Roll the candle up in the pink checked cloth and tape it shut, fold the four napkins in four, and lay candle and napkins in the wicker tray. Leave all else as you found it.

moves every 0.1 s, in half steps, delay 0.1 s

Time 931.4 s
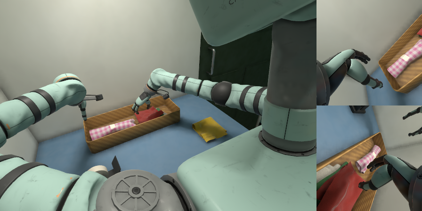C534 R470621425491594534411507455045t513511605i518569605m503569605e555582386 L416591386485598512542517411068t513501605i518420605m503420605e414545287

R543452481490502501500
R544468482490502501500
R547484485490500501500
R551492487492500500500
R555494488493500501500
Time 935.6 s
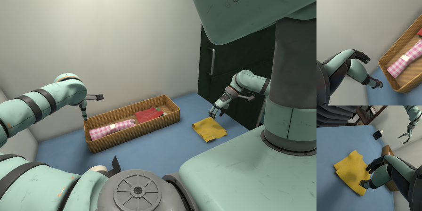C534 R560628412487599509409492459030t513516605i518559605m503559605e641594374 L416591386485598512542517411068t513501605i518420605m503420605e414545287

R458464502504500501500t500503499i500498500m500498500
R456468501504500501500t501510498i500493499m500496499
R455472502504502501500t500503500i500499500m500499500
R455478505506502500500t500508498i500497499m500498499
R452482505506500500500t499496501i500503501m500502501
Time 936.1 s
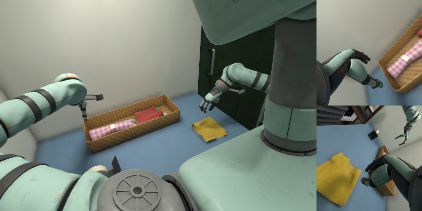C534 R547619413487598513409493460018t513525604i518554605m503556605e633592381 L416591386485598512542517411068t513501605i518420605m503420605e414545287

R449484505506500503500
R449486508506500503500t500495501
R448486509504502501500m500501500
R445486509506502500500
R446488510507500502500
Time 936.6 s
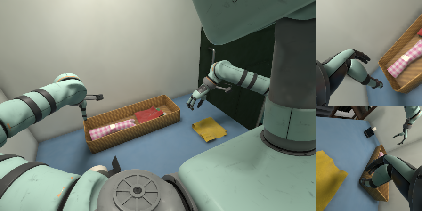C534 R533616416486598517409494460023t513521604i518557605m503558606e621592387 L416591386485598512542517411068t513501605i518420605m503420605e414545287

R446488513506500503500
R446488513506502503500
R446490513507502502500
R449492516507502502500
R450494518507502502500
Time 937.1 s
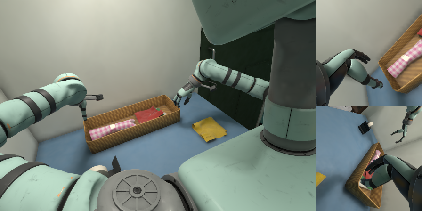C534 R517613420485596522408495460023t513521604i518557605m503558605e607591392 L416591386485598512542517411068t513501605i518420605m503420605e414545287

R453494518508502503500
R453496520508502503500
R453500523507502502500
R453504526508502500500
R453506529510502502500
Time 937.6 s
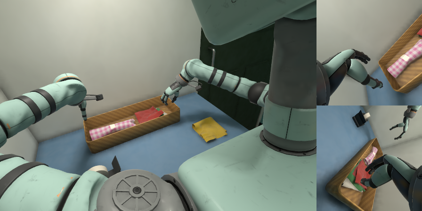C534 R503613426485595528408497461023t513521604i518557605m503558605e593590394 L416591386485598512542517411068t513501605i518420605m503420605e414545287

R453508532511504503500
R454512530510504502500
R457516530510504502500
R463516531510502502500
R470520526507502502500
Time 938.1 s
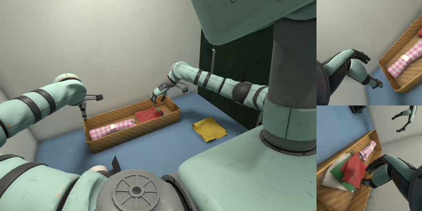C534 R489617435485592536407499464023t513521604i518557605m503558605e577588393 L416591386485598512542517411068t513501605i518420605m503420605e414545287

R476524524506502503500
R481532521
R484544518504500501500
R490550515504500501500
R497550508
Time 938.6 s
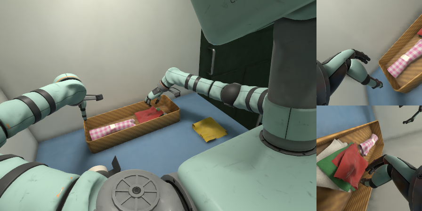C534 R481626442484590540407500464023t513521604i518557605m503558605e565587389 L416591386485598512542517411068t513501605i518420605m503420605e414545287

R501542501501502501500
R504532499500502503500
R504518499500500503500
hold
R504496496
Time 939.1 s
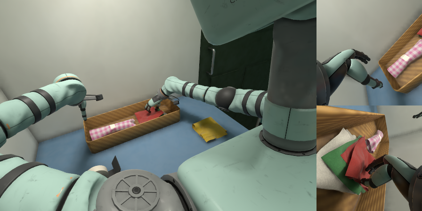C534 R480637444483590540407498464023t513521604i518557605m503558605e560588386 L416591386485598512542517411068t513501605i518420605m503420605e414545287

hold
hold
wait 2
R503496497
hold
hold
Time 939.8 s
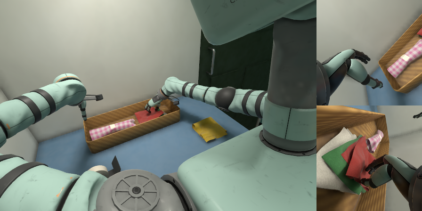C534 R480637444483590540407498464023t513521604i518557605m503558605e559588386 L416591386485598512542517411068t513501605i518420605m503420605e414545287

R504494496
hold
R504496496
hold
R504498493499500496500
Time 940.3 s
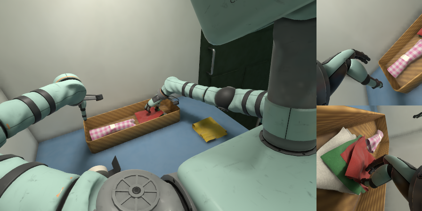C534 R480637444483590540407498464023t513521604i518557605m503558605e559588386 L416591386485598512542517411068t513501605i518420605m503420605e414545287

R507500490499500493500
R507500487499500493500
R509498486499500493500
R509496486497500494500
R509496489497500497500
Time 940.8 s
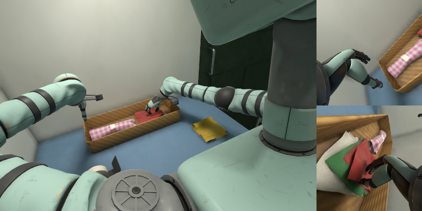C534 R481638442489591539407504464023t513521604i518557605m503558605e559588386 L416591386485598512542517411068t513501605i518420605m503420605e414545287

R509498486497500497500
R509496486497500497500
R507496487496500499500
R510496487
R510496487497500500500
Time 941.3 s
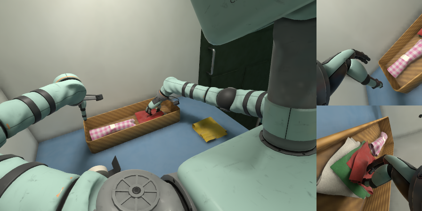C534 R482638439491593536407505464023t513521604i518557605m503558605e561589386 L416591386485598512542517411068t513501605i518420605m503420605e414545287

R507496487496500499500
R507496487496500499500
R507496487496500499500
R509496489496500499500
R509496489496500499500
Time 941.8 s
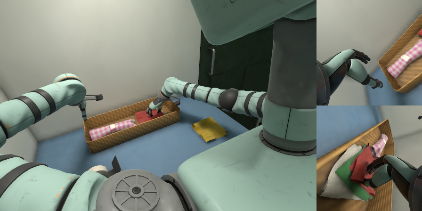C534 R483638436492594533407505464024t513521604i518557605m503558605e564591387 L416591386485598512542517411068t513501605i518420605m503420605e414545287

R507496487
R507496487496502499500
R509496489
R507496490497500500500
R504496493
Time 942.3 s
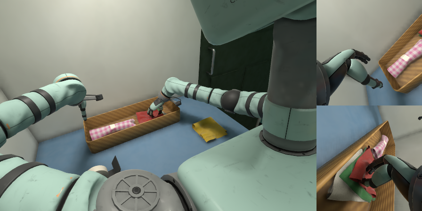C534 R485638434494595530407505465024t513521604i518557606m503558605e566593387 L416591386485598512542517411068t513501605i518420605m503420605e414545287

R504496496
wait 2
R503496497
hold
R503490497t500494500i500506500m500505500
R504478499499500501500t500490500i500510500m500510500
R504464499497500503500
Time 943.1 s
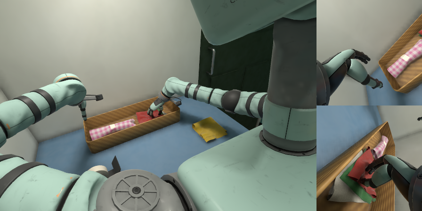C534 R485637433494595529407505464025t513520604i518558606m503559605e567593387 L416591386485598512542517411068t513501605i518420605m503420605e414545287

R504452499496500504500
R509444497494500503500
R516440496494498503500
R524438493494498503500
R533440491494498503500
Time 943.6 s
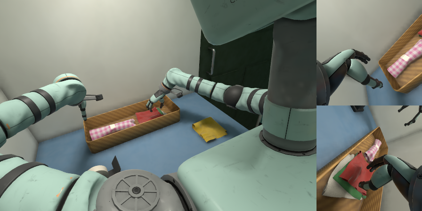C534 R486625433491596526407501464043t513512604i518567606m503568605e570589390 L416591386485598512542517411068t513501605i518420605m503420605e414545287

R538454488494498503500
R540472487496498501500
R543484487496498501500
R547490485
R551494487494500500500
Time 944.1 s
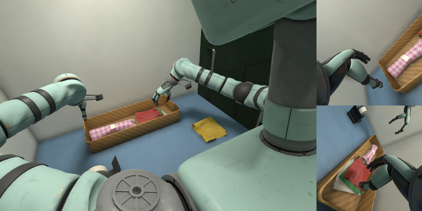C534 R496615430489597522407498462043t513511604i518567606m503568605e581589393 L416591386485598512542517411068t513501605i518420605m503420605e414545287

R555496485
R560498484494498500500
R562498484
R562496484494500500500
R564496483
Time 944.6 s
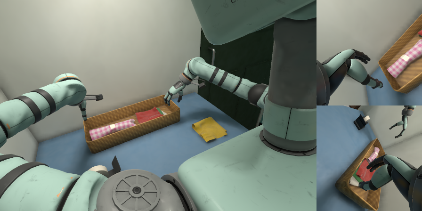C534 R511614426488598518408496462043t513511604i518567606m503568605e596592393 L416591386485598512542517411068t513501605i518420605m503420605e414545287

R564498483497498500500
R564500483496498499500
R562500484494498500500
R560498484
R558500483496500499500
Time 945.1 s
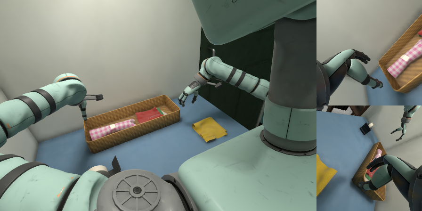C534 R528614421488598515408495461043t513511604i518567606m503568605e613593390 L416591386485598512542517411068t513501605i518420605m503420605e414545287

R558504483496500499500
R561510483497498500500
R561514483497498500500
R560518481497498500500
R558522483497498500500
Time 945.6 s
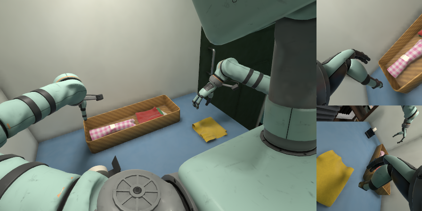C534 R544616417488598513408494461043t513511604i518567606m503568605e628593384 L416591386485598512542517411068t513501605i518420605m503420605e414545287

R554524484
R548528487497498500500
R541530488496498499500
R533532491
R527536493499500499500
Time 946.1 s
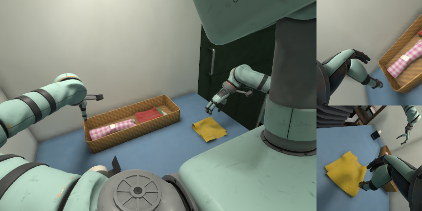C534 R558624413488599510409493459043t513511604i518567606m503568605e639595375 L416591386485598512542517411068t513501605i518420605m503420605e414545287

R523544495497500500500
R516542496
R510534499499500499500
R506520497
R503506497
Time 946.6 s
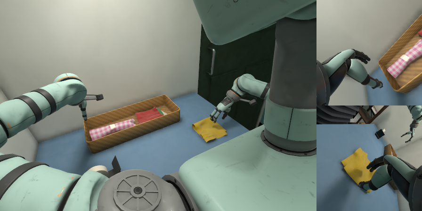C534 R564635412488599508409492459043t513511604i518567606m503568605e641599370 L416591386485598512542517411068t513501605i518420605m503420605e414545287

hold
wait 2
R499498499
R497500500
hold
hold
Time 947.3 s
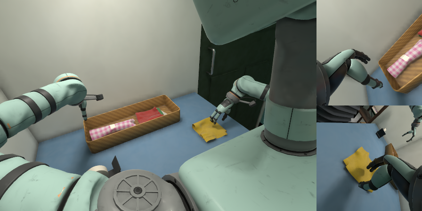C534 R564637412488599508409492459043t513511604i518567606m503568605e641600370 L416591386485598512542517411068t513501605i518420605m503420605e414545287

hold
R501498499
R501502499
R501506499500500497500
R501506499
R501506499501500499500
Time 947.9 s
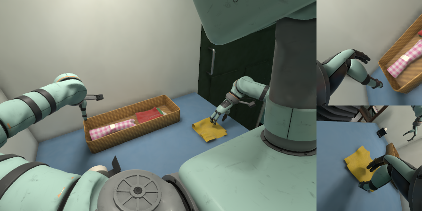C534 R564638412489599508409494459043t513511604i518567606m503568605e640600370 L416591386485598512542517411068t513501605i518420605m503420605e414545287

R503508500e494514497
R504508499501500499500
R501508499
R501508499501500499500
R501508499
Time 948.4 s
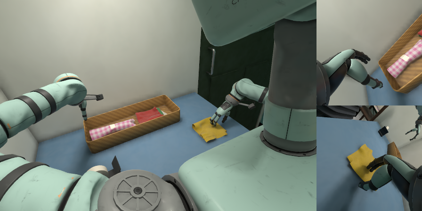C534 R564641413490599509409495459043t513511604i518567606m503568605e640603370 L416591386485598512542517411068t513501605i518420605m503420605e414546287

R503508500500500497500
R504508499
R501506499501500499500
R501502499
R501500499
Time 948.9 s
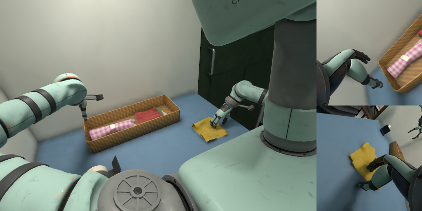C534 R565644413492599510409497459043t513511604i518567605m503568605e639604369 L416591386485598512542517411068t513501605i518420605m503420605e414546287

hold
hold
R501500499503500494500
R500498497506500489500
R500498500506502486500
R501500499506500486500
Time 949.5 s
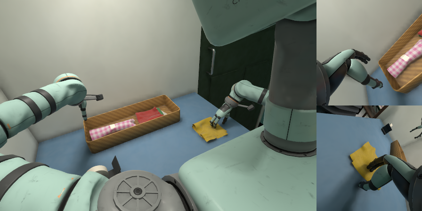C534 R565643413496599512409501459044t513511604i518568605m503568605e639603370 L416591386485598512542517411068t513501605i518420605m503420605e414546287

R506500500
R507502502
R511502503
R514502506
R517502506i500497500
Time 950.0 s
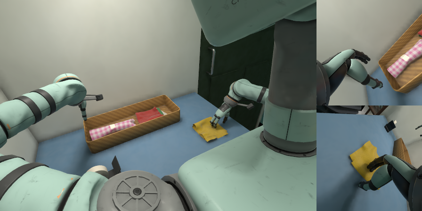C534 R566643413501599514409507459044t513511604i518569605m503568605e640601371 L416591386485598512542517411068t513501605i518420605m503420605e414546288

R518502505
R520502506
R521502507i500497500
R518502507i500497500
R515502504i500497500
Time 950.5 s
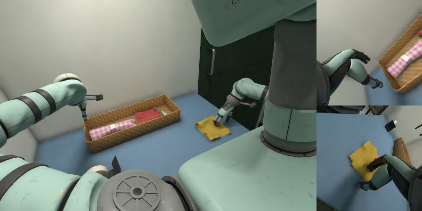C534 R570643415501599514409507459044t513511604i517569605m503568605e641600370 L416591386485598512542517411068t513501605i518420605m503420605e414546287

hold
Ri501497500
hold
Ri501497500
R503502500
R507502502
R510502502
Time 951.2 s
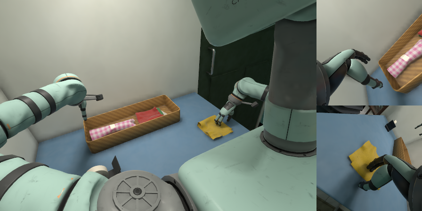C534 R572643416501599514409507459044t513511604i518567605m503568605e642599370 L416591386485598512542517411068t513501605i518420605m503420605e414546287

R514502503
R517502506
R521502507
R521502507i500498500
R521502507500500500500
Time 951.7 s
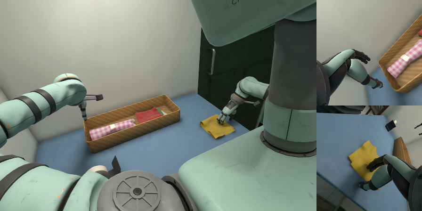C534 R576643418501599514409507459043t513511604i518567605m503568605e643598370 L416591386485598512542517411068t513501605i518420605m503420605e414546287

R521502507
R521502507499500501500
R521502507i500499500
R520502506501500501500
R520502506501500501500
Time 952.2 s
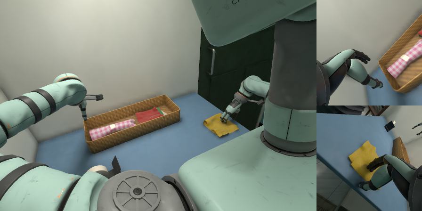C534 R581643420499599513409505459044t513511604i518567605m503568605e644598369 L416591386485598512542517411068t513501605i518420605m503420605e414546287

R521502507499500501500
R521502507497500503500
R521504507499500504500
R521504507499500504500
R521504507497500506500
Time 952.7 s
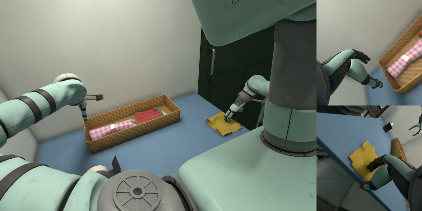C534 R586644422495599511409500459044t513511604i518568605m503568605e645597368 L416591386485598512542517411068t513501605i518420605m503420605e414546287

R521504507498500507500
R521504507497500508500
R521504507496500510500
R521506507494500514500i500497501
R520506506493500515500
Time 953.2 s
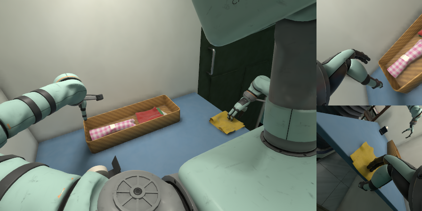C534 R591644425485599507409490460044t513511604i518569605m503568605e645598367 L416591386485598512542517411068t513501605i518420605m503420605e414546287

R515506504493500513500
R511504503496500510500i500495500
R507502502i500494499
Ri500494499
hold
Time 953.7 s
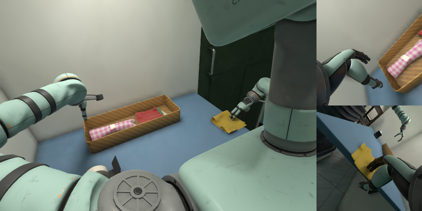C534 R593645426476597503411479460044t513511604i518568606m503568605e644600368 L416591386485598512542517411068t513501605i518420605m503420605e414546287

hold
Ri500496500
hold
R501502499499500501500
R501502499499500504500
R504502499497500508500
R504502499496500513500
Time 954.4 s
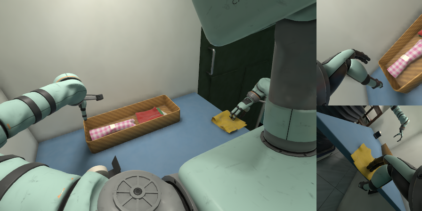C534 R593645426474597502411477461043t513511604i518567605m503568605e643600368 L416591386485598512542517411068t513501605i518420605m503420605e414546287

R501502499493500515500i500497500
R501502499491500517500i500498500
R499502499493498518500
R497502500493498518500i500500499
R494502500493498515500e469518514
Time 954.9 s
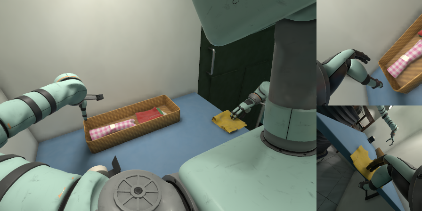C534 R593646426459591495416461462042t513511604i518565605m503568605e640603369 L416591386485598512542517411068t513501605i518420605m503420605e414546287

R493500498496498513500i500502500
R490498496496500510500i500503500
R489498494497500506500e483514503
R489496491499500504500i500502500e484516498
R490496493e489512497
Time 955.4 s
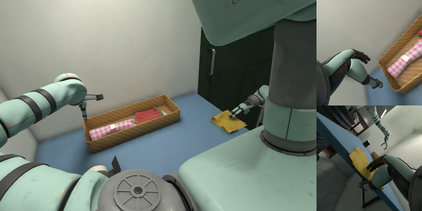C534 R590647426449586490422449464043t513511604i518567605m503568605e635606371 L416591386485598512542517411068t513501605i518420605m503420605e414545287

Re490508501
hold
R500496497
hold
hold
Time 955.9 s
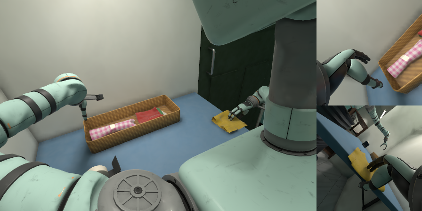C534 R589647425448585490422448464044t513511604i518568605m503568605e634608370 L416591386485598512542517411068t513501605i518420605m503420605e414545287

R497496497t500505500i500495500m500495500
R496496496
R496494496t500505500m500495500
R497490497t500504500i500496500m500495500
R500488497t500504500i500496500m500495500
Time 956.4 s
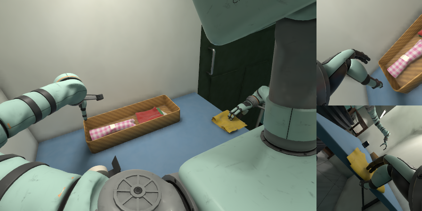C534 R588646425448585490422449464034t513516604i518563605m503563605e634609369 L416591386485598512542517411068t513501605i518420605m503420605e414545287

R500488497i500496500m500495500
R500488497t500504500i500496500m500495500
R500488497t500504500i500496500m500495500
R500488497t500504500i500496500m500495500
R501490499t500504500i500496500m500495500
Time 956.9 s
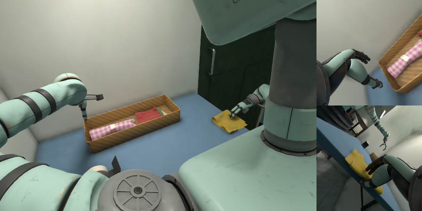C534 R588644425449585490422449464023t513521604i518557605m503555605e635608369 L416591386485598512542517411068t513501605i518420605m503420605e414545287

Rt500504500i500496500m500495500
R500494497t500504500i500496500m500495500
R500494497t500504500i500496500m500494500
R501496499t499504500i500496500m500494500
R503498500t499504500i500496500m500494500
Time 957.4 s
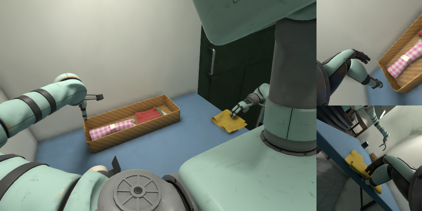C534 R589643425448585490422449464010t513526604i518551605m503547606e636607369 L416591386485598512542517411068t513501605i518420605m503420605e414545287

Rt500505500i500496500m500494500
Rt500505500i500496500m500494499
Rt500505500i500495500m500495499
Rt500505500i500495500
Rt500507499i500495499
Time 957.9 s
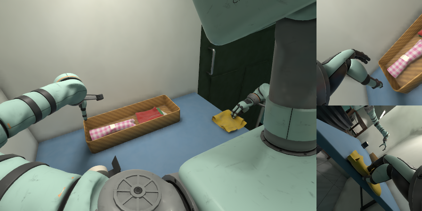C534 R589643425448585490422448464001t513530605i518546606m503541606e635607369 L416591386485598512542517411068t513501605i518420605m503420605e414545287

Rt500506500i500494499
Rt500503499i500494499
Ri500493498
Rt501511497i499495498m501495498
Rt502520494i498491497m501493497
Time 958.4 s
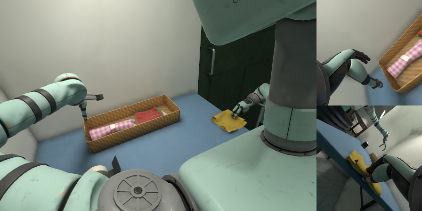C534 R589643425448585490422449464000t512529606i519543606m503541606e635607369 L416591386485598512542517411068t513501605i518420605m503420605e414545287

Rt503527490i498487494m501491495
Rt503528489i498485493m501490494
Ri499484493
Ri500484493
hold
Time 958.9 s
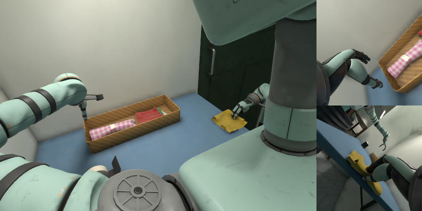C534 R589643425448585490422448464000t513532606i520544606m505542607e635607369 L416591386485598512542517411068t513501605i518420605m503420605e414545287

hold
hold
R500488497501500499500
R497478497501500496500
R496468496503500494500
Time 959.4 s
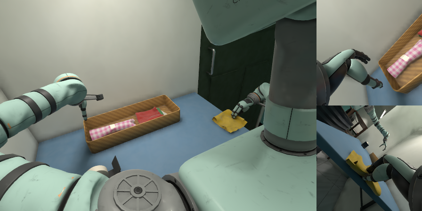C534 R589642425449586490422450464000t512532606i517544606m505542607e636607369 L416591386485598512542517411068t513501605i518420605m503420605e414545287

R496460496504500493500
R493458496504500493500
R492456494504500493500
R489456494504500493500
R487456493504500493500
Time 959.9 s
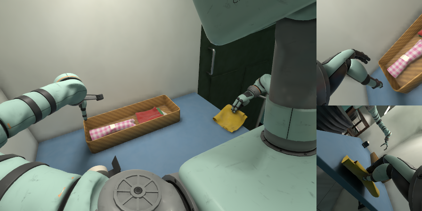C534 R587631424456589494418457462000t512532606i517544606m505542607e640603368 L416591386485598512542517411068t513501605i518420605m503420605e414545287

R487456493503500494500
R487456493504500496500
R485458493504500496500
R483458494503500494500
R480458494503502494500
